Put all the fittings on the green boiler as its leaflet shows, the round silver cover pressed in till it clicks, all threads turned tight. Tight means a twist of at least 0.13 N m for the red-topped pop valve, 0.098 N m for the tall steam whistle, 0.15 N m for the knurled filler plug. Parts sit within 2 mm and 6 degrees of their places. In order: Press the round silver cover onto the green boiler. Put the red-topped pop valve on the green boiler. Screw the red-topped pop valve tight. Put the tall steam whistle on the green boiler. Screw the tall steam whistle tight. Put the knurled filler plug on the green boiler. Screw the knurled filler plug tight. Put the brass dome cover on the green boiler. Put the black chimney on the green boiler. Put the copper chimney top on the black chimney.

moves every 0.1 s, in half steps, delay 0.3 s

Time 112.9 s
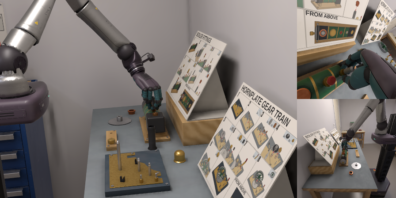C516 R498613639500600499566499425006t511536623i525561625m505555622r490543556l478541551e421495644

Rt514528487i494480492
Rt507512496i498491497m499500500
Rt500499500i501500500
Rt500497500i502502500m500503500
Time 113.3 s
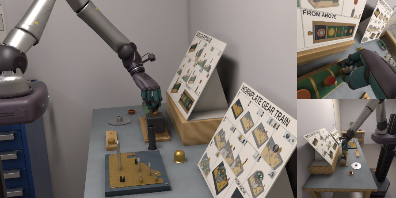C516 R497613638500600499564500424004t512537623i525562625m506550620r490543556l478541551e421495644

Rt501496500i502504500m500505501
Rt503492500i501507500m501512503r500499504l500499503
Rt504492501i499504500m501517505
Rt503495501i498500500m502518506r500498507l501498506
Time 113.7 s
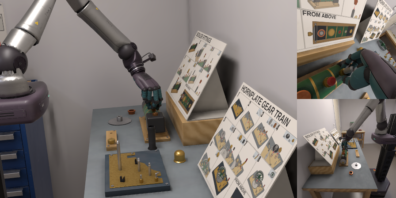C516 R498613639500600500564500423008t511534623i525564625m505551619r490543556l478541551e421495644

R498498500500500500500r500499504l501499504
Rm500501501r500500504l500500502
Rm500496499r500500502l500500502
R498498498r500500502
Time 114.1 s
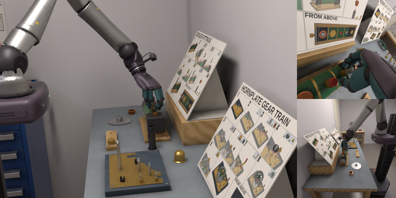C516 R499613639500600500564500424027t515526624i525568625m506570625r490541562l478539556e421495644

Rm500498500r500500502
Rl501500501
R498498498t500496500i500505500m500504500l501500501
R498482498m500505500
R496462496t500496500l500500501
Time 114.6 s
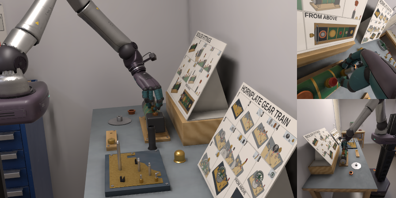C516 R498613639500600500564500423026t515526624i524567625m506567625r490541565l478539558e421495644

R480452482500490500500
R455458464500478500500
R425484443500458500500
R405512427500442498500
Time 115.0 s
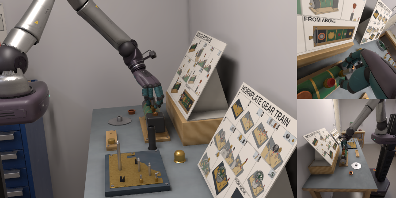C516 R498609639500600500564500424034t515522624i524572625m506572625r490541566l479539559e420493643

R403532426500438500500
R410538435500442502500
R419540442500450504500
R419540442502450502500e402636659
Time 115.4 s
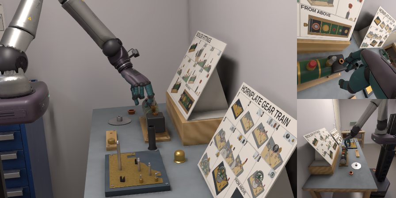C516 R486607630501600500582499443035t515522624i524572625m506572625r490541566l478539560e411485638

R416538438502448500500e418680661
R420532438502448496500e456684626
R429530443502456496500e494654586
R446524455502470498500e518608546
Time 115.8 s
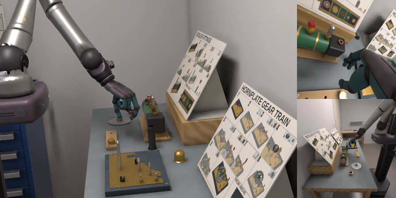C516 R471615619498600499596502471035t515522624i524572625m506572625r490541566l478539560e397495656

R468516473502484500500e518558522
Re509520507
hold
R498500498500500500500
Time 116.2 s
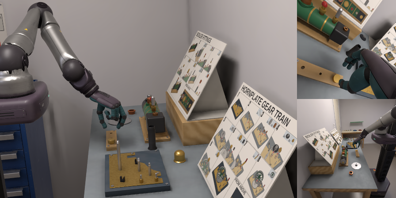C516 R459620611500600500600500495035t515522624i524572625m506572625r490541566l478539560e392523673

hold
hold
R498516496
R498534496
R498550496
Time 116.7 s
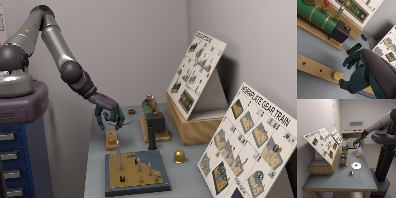C516 R458620610500600500600500496035t515522624i524572625m506572625r490541566l478539560e394526674

R498556498e515568515
R498550498e509564513
R498540498e505550509
R500522498e502530504
